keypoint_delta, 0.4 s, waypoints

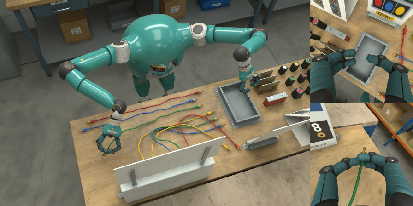R -228 1375 512, -28 62 -74, -96 -25 15, 0, tips 0 -11 130, 12 -1 127, -12 14 132. L 492 1297 828, 40 89 -24, -72 15 -68, 22, tips 0 20 130, 12 -19 131, -12 -19 131. Base. Camera 2390, 0 87 50, 100 0 0

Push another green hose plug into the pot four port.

R606501501575504501584507487t500507496i500500500m500487492 L500500500497501497503499503t500500500i500499500m500499500 B500500500
